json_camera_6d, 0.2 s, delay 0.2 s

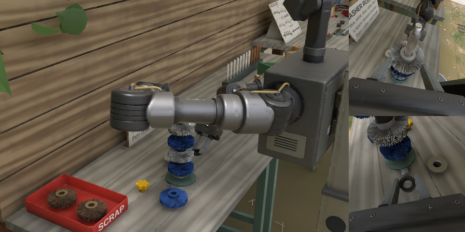R 93 138 1784, -48 83 -28, -77 -26 58, 34. L 7 24 1565, 31 31 90, 91 17 -37, 66. Camera 914, 0 -91 -41
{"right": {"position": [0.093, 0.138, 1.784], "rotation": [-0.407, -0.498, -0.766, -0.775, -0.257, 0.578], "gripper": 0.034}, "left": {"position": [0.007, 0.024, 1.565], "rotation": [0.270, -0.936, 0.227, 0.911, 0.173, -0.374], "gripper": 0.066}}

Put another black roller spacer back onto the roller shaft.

{"right": {"position": [0.088, 0.046, 1.734], "rotation": [-0.406, -0.497, -0.767, -0.776, -0.256, 0.577], "gripper": 0.024}, "left": {"position": [-0.019, 0.090, 1.508], "rotation": [0.310, -0.929, 0.202, 0.876, 0.197, -0.440], "gripper": 0.066}}
